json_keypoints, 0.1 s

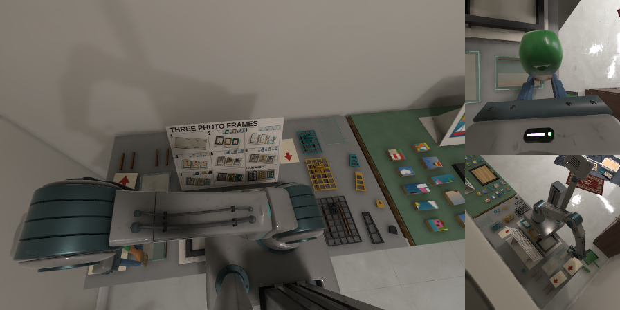R 20 456 82, -19 -48 -86, -96 -7 26, 35. Base. Head -6 62. Camera -13 144 796, 47 -5 -88, -10 -99 0
{"arm": {"points": [43.2, 512.7, 184.9, 46.4, 457.7, 74.9, -6.2, 453.6, 89.0]}, "base": [0.0, 0.0, 0.000], "head": [-0.103, 1.083]}

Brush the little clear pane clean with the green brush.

{"arm": {"points": [85.2, 511.7, 184.3, 83.8, 457.1, 75.1, 40.7, 453.8, 86.5]}}
